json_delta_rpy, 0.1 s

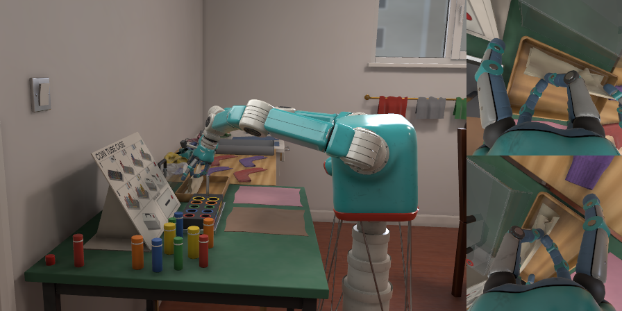R 683 -175 97, 31 4 -95, -95 9 -31, 0, tips 0 -10 120, 75 0 122, 0 1 118, -75 0 122. L 644 13 91, 40 -2 -91, 89 -22 40, 0, tips 0 10 120, 75 0 121, 0 -1 118, -75 0 122. Base. Camera 84 1556 481, 25 -95 -19, -97 -26 1

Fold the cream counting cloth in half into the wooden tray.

{"right": {"position": {"x": -3.3, "y": -0.5, "z": -1.8}, "rotation": {"roll": -0.2, "pitch": 0.8, "yaw": 0.0}}, "left": {"position": {"x": -4.4, "y": -0.7, "z": -1.9}, "rotation": {"roll": 0.1, "pitch": 0.9, "yaw": 0.0}}}
